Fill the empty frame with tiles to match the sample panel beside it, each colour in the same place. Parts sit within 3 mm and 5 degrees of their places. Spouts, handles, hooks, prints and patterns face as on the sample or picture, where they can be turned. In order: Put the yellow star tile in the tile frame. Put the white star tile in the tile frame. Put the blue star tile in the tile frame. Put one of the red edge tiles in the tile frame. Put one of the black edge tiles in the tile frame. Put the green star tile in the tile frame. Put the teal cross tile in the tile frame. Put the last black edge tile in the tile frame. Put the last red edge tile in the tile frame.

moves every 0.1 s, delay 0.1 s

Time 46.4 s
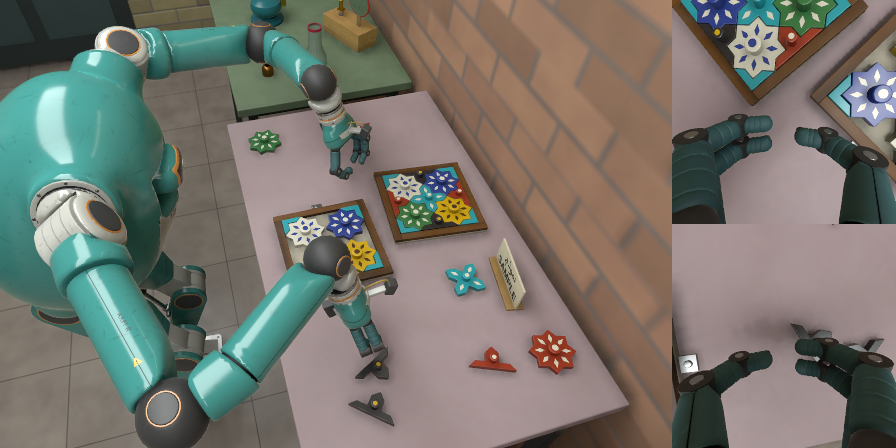C551 R519715361532595495523488403021t500480629i512519630m488519630e451669308 L515709468535593493452511413018t500517627i512482629m488482629e456671533

L507503555501493500500t500505503i500497502m500498502
L507504555501493499500i500499501m500499501
L507505554501493499500
L506508550501493500500
L506510545501494500500
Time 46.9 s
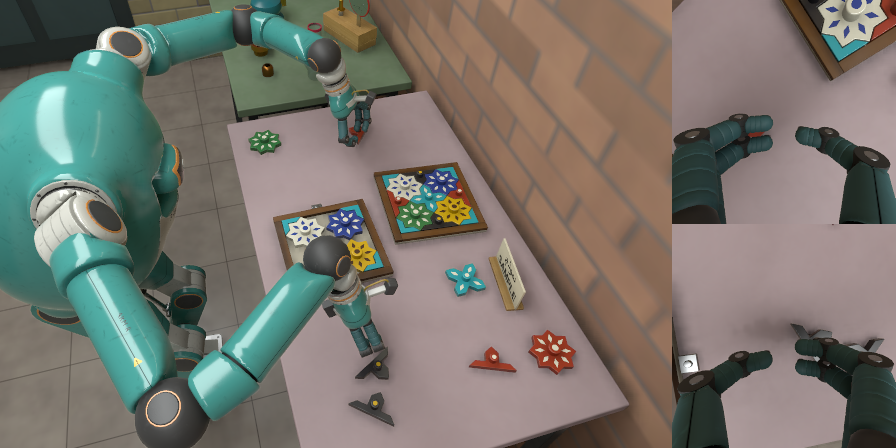C551 R519715361532595495523488403021t500480629i512519630m488519630e451669308 L518711498537593499464513408022t500520630i512481630m488481630e444669549

L504511533501496499500
L502511521501497499500
L501508510
L501503503
hold
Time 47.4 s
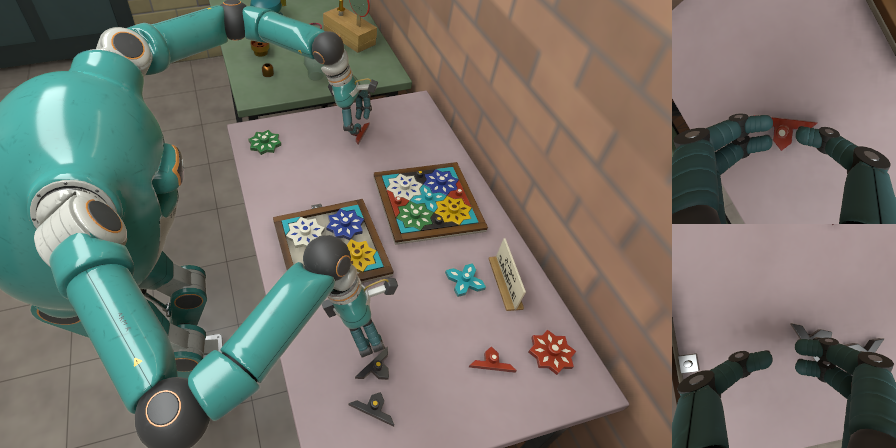C551 R519715361532595495523487403021t500480629i512519630m488519630e451669308 L519716514537593503471514405022t500520630i512481630m488481630e437670554

hold
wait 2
L501506501499500500500
L501511502
L501514502
L500512501t500495500i500504500m500504500
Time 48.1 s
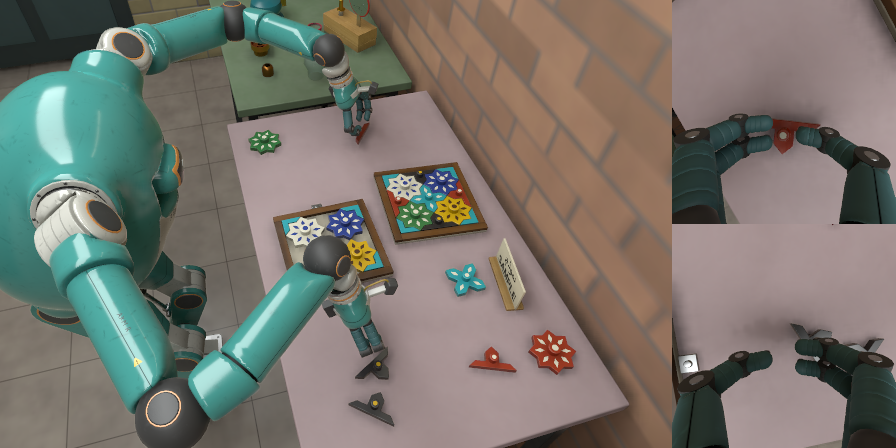C551 R519715361532595495523487403021t500480629i512519630m488519630e451669308 L520717514537593502471514405022t500520630i512481630m488481630e437671554

L500509500t500494500i500505500m500505500
L500505500m500505500
L500503500t500496500i500505500m500505500
Li500505500m500505500
Lt500500499i500501500m500501500
